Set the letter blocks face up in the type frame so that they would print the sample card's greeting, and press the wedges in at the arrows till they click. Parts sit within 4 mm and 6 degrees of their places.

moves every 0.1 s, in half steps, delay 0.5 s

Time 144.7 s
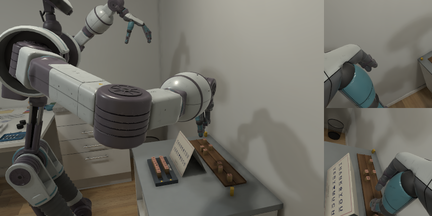C517 R543599493500600502549499587011t522536653i523580655m509554593e476539370 L461506639499600500402499479119t521514652i530370654m506370654e347513672

R534616506499552496500
R522608503499534496500e501558539
R510584500497518495500
R504554499497508495500
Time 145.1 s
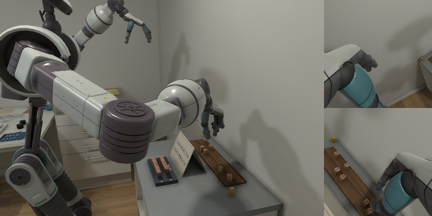C517 R553605494501600502585498553011t522536653i523580655m509554593e477548374 L461506639499600500402499478119t521514652i530370654m506370654e347513672

hold
R500508500
hold
hold
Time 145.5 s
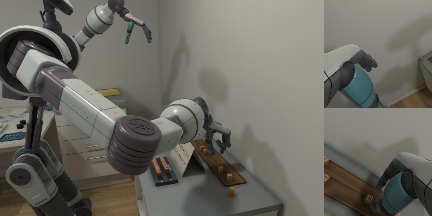C517 R559629495503600501598497522011t522536653i523580655m509554593e479563385 L462506639499600500402499479119t521514652i530370654m506370654e347513672

hold
R504502501
R508504502
R510512502
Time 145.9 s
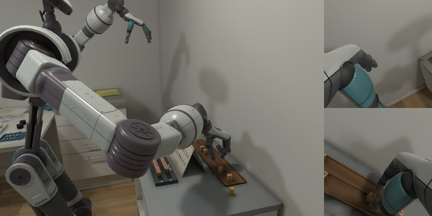C517 R559632495504600500598496521011t522536653i523580655m509554593e478565386 L461506639499600500402499479119t521514652i530370654m506370654e347513672

R510520502
R506526499
R502526499t500502500i500497500
R500520500t500505500i501493500
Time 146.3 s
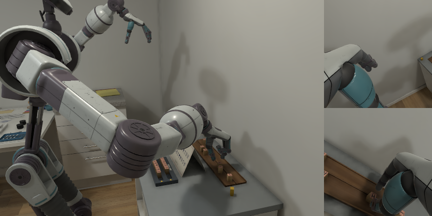C517 R560633495504600500598496521011t522536653i523580655m509554593e479565387 L461506639499600500402499479119t521514652i530370654m506370654e347513672

R500514500
R500508500t500505500i501493500
Rt500501500i500497499
Rt500505499i501493498m500500499
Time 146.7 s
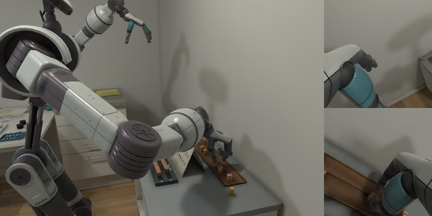C517 R562637495504600500598497521010t522536653i523580655m509554593e478567388 L462506639499600500402499479119t521514652i530370654m506370654e347513672

Rt501510497i502489496m500499496
R500496500t501513496i502488496
R500474500t501512496m500500496e506484493
R502442500t501513496i501487496m500500496e509472490
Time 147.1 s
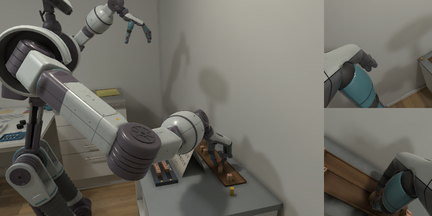C517 R561639495504600500598496521005t522539654i524574656m509554593e478568389 L461506639499600500402499479119t521514652i530370654m506370654e347513672

R500402500502498500500m500500496e512456484
R496376501501494502500m500500496e513446480
R490362498500484502500e511436472
R481368495500472502500t502512497m500500496e504434464
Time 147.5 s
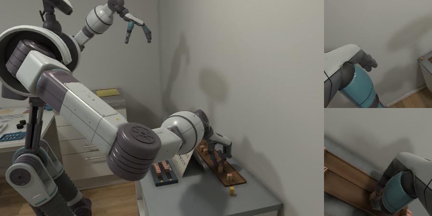C517 R561638495504600500598496521003t521540653i524573655m509553589e478567388 L462506639499600500402499479119t521514652i530370654m506370654e347513672

R467396492500452502500
R455430491500434502500m500500496
R447466488500422502500
R443488489501416502500i502488496m500501498e478438454
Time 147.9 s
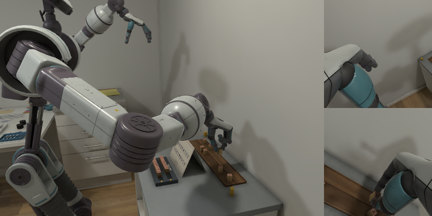C517 R561614495504600501597496526003t521540653i524573655m509554584e481557384 L461506639499600500402499478119t521514652i530370654m506370654e347513672

R445500487503418503500e488426462
R451496489503424503500e493446478
R451504489501426504500
R451498491501424504500
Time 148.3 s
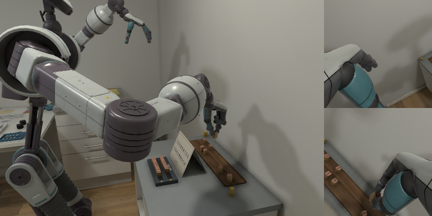C517 R552598494504600501577497564003t521540653i524573655m509554580e477546374 L461506639499600499402499479119t521514652i530370654m506370654e347513672

R447502490501418504500
R441500490501412504500
R435500489500404502500e524512530
R431502488500398502500e532510538
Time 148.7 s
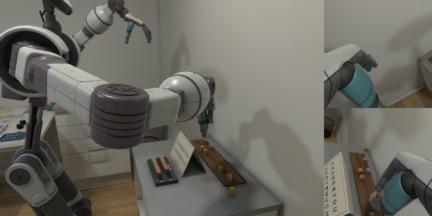C517 R541598491503600502531497595004t521540653i524572655m509555579e475536368 L461506639499600500402499479119t521514652i530370654m506370654e347513672

R431500488499394504500e538510548
R429506489497394503500e543512555
R431516488497396503500e540512557
R431540488497400503500e536520558
